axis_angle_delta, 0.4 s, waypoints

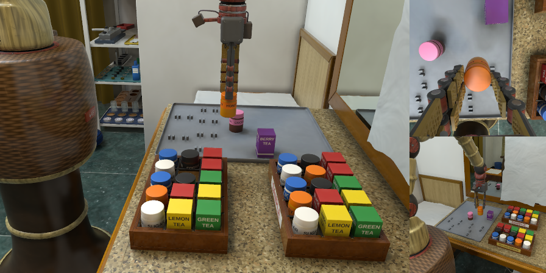R 597 -17 170, 0 1 -100, 10 -100 -1, 39. Base. Camera 658 -889 459, -12 89 -44, 99 15 2

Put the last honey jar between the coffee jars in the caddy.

position: -4.1 -14.5 0.0; rotation: -0.96 0.28 -0.03 0.5; gripper: 3.7
base: 0.0 0.0 0.0
